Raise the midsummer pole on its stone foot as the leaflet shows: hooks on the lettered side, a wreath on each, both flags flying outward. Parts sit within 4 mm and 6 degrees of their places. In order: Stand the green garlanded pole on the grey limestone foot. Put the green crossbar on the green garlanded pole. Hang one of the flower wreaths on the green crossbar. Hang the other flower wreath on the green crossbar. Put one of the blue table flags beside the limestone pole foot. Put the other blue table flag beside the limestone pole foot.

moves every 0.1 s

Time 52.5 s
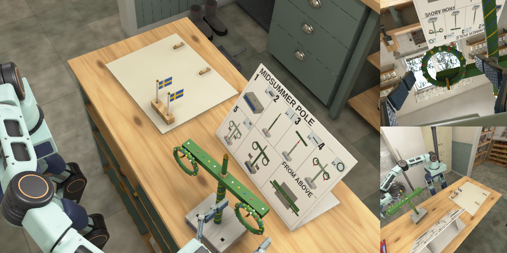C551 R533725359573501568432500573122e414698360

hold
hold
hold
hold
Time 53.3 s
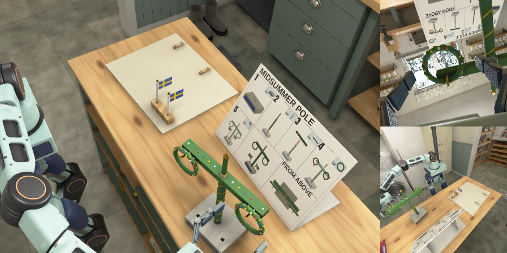C551 R530725356573501568432500573122e413698359

R474502487496498505500
R467502490492496508500
R459503498487494512500
R454506509484491516460
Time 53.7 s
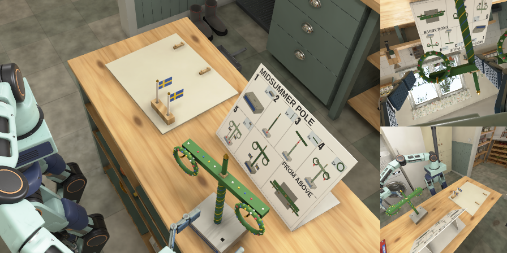C551 R514727354567522571427500569122e404688357

R452508520482490518460
R454510528481490517460
R456510535481490515460
R459510539482490514460
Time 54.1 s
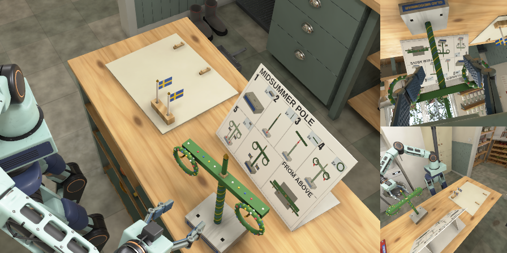C551 R494731367549555568419500559078e394661361

R462511543483490513460
R466511546484489511460
R469510548486489510470
R473510548488490508500
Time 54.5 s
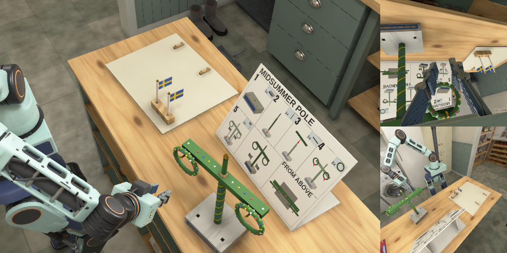C551 R480736387529576558411498546026e391639375

R477510550489490506500
R479511552491490505500
R483511553493490504500e507482523
R487511553494490503500e509487519
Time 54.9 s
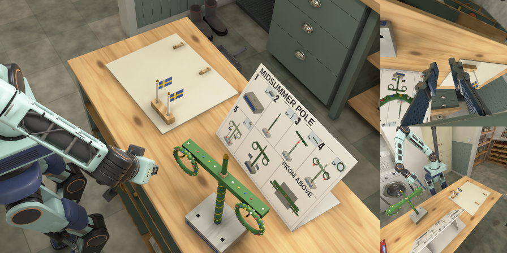C551 R471741410516584551406498533026e393628387

R490511555496490503500
R494511556497490502500
R498512554499491501500
R501512555500491501500
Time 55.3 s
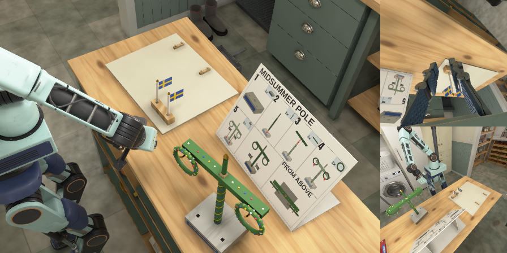C551 R469746434507587550402497520026e400625394

R506512554501491501500
R510512554501491500500
R513513552502491500500
R516514550503491500500
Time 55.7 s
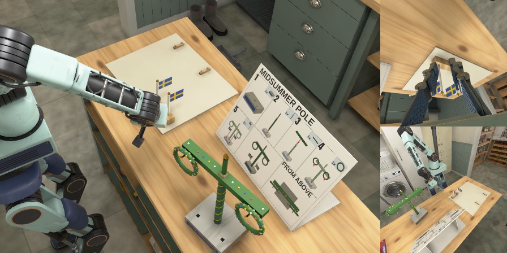C551 R474752458499586552400495505026e415629397

R519515547503491501500
R519515543502492500500
R517514536501493500500
R513512527501495500500
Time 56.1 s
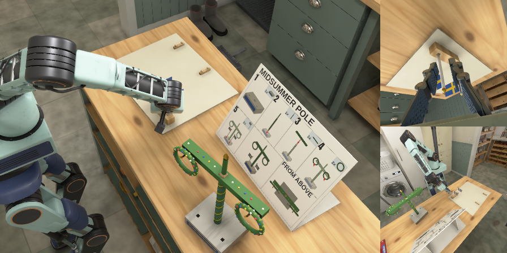C551 R481758474492584553400494494026e433639402

R509509517501497500500
R505505509
R502502504500499499500
hold
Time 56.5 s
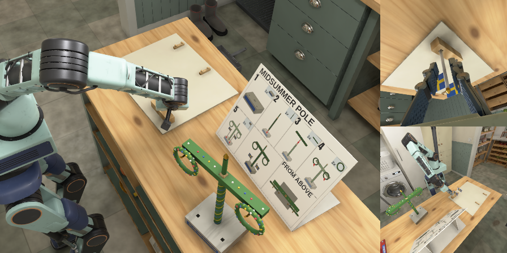C551 R484761479490584553401494490026e438643405

hold
R500503501
R500507503500499499500
R501511505
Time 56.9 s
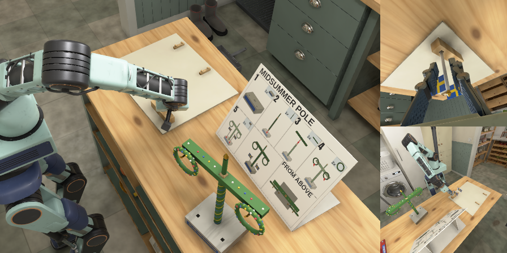C551 R484763480490584553401495489026e439644405

R500514507
R499515508500499500500
R498514508
R499510506
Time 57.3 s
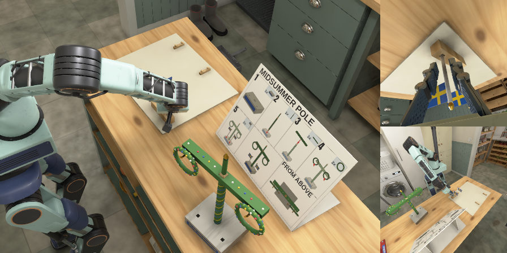C551 R484769483489584553401495488026e443648406

R499506504
R499503502
hold
hold
R500500500500500500474
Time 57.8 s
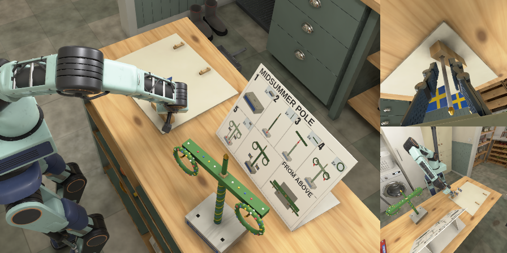C551 R483770484489584553401495488026e444649407

hold
hold
hold
hold
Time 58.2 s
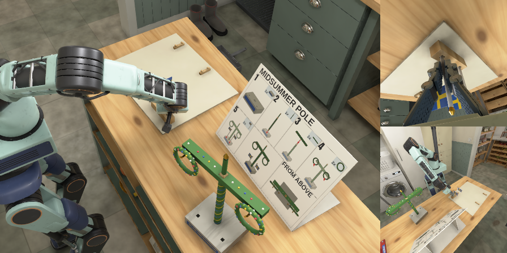C551 R484770484489584553401495488007e444649407

hold
hold
hold
R500497500
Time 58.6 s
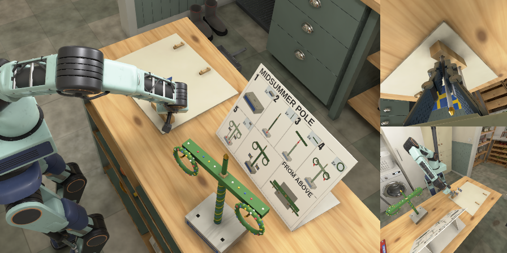C551 R484770484489584553401495488007e444649407

R501494500
R501488500
R500484500500501500500
R499482494499503499500
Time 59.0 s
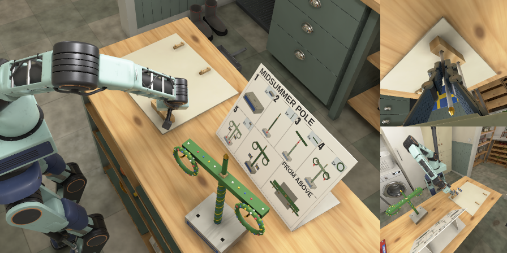C551 R484766484489584553401495488007e442646407

R497483486499505500500
R494487472498510500500
R491493460496514500500
R490498449495518500500
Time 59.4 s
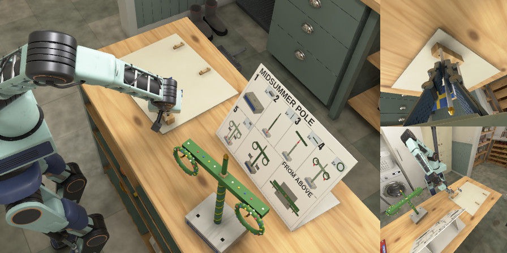C551 R481760473498586551400496504007e431637404

R491501443495520500500
R493502442496520500500
R495503441496520501500
R497502440497521501500
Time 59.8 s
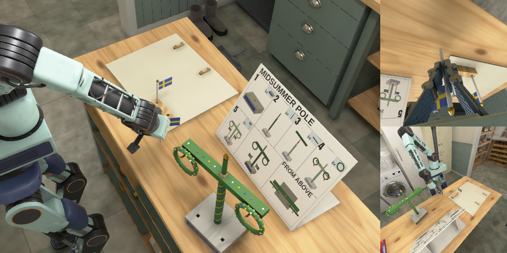C551 R478760447513589543406497535007e417630398

R500501440497521501500
R504501440498521500500
R508500440499520499500
R511499441500520499500
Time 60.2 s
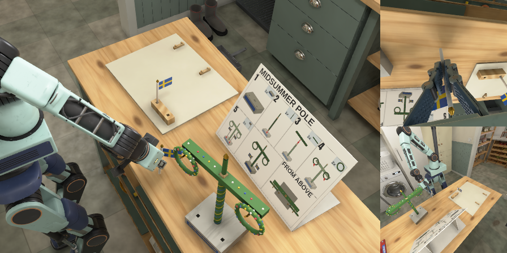C551 R479761420526590535422498562007e407629392

R514499441501521498500
R519498444502521497500
R524497445502521496500
R529497447502521495500
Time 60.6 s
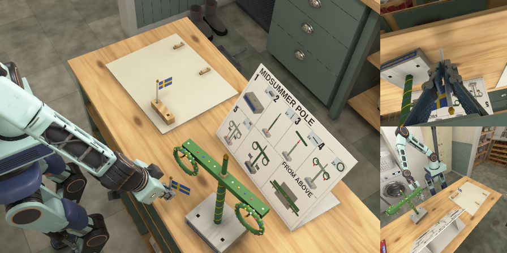C551 R487759395539588528445498584007e402632385

R534497452501521494500
R541498456501520494500
R545499464501516495500
R547501473500512496500
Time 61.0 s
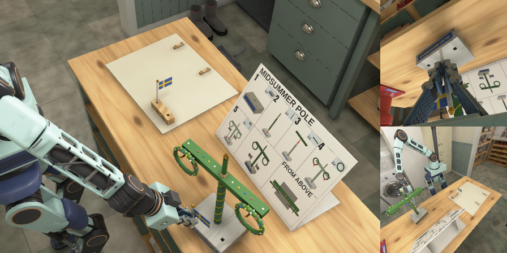C551 R504758376552583517470499596007e407639380

R544502482499508497500
R537503491
R529504497
R519504500
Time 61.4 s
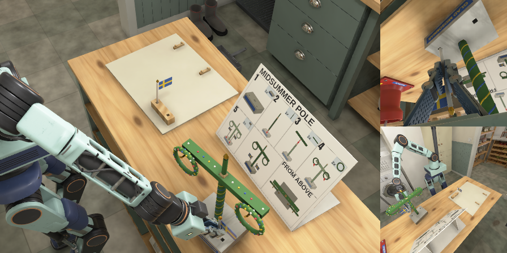C551 R521760370555582513477500597007e418645381

R511502501
R505500501
hold
hold
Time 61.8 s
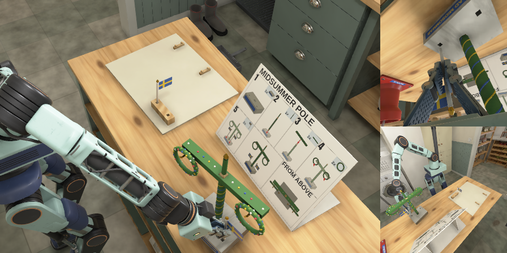C551 R524760370556582513477500597007e420647382

hold
R499501500500499500500
R498502500500497501500
R499504500500497502500
R499505501500498502500
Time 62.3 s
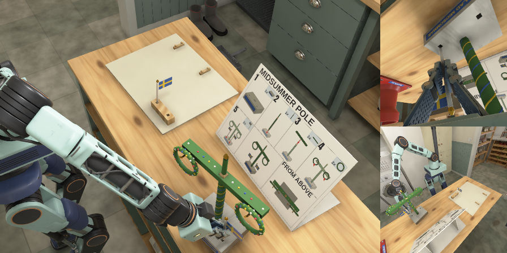C551 R523761370554583515474500597007e421648381

R500505501499498501500
R499505499
R499506499
R500506500
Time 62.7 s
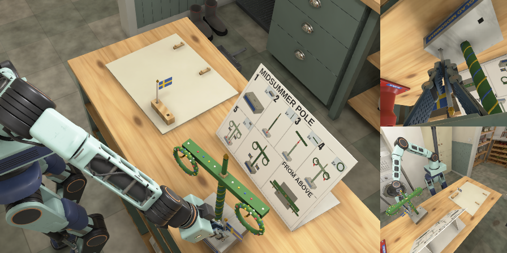C551 R523764370553583515472500596007e422649381

R500506500
R500506500
R500505500
R500505500
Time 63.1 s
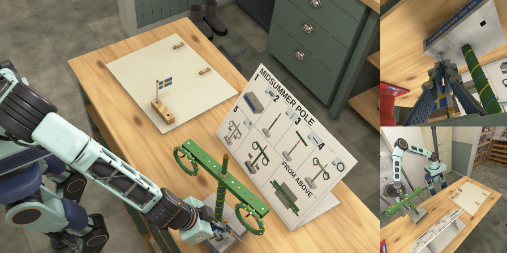C551 R523766370553583515473500596007e423651380

R500506500
R500506500
R500505500
R500505500
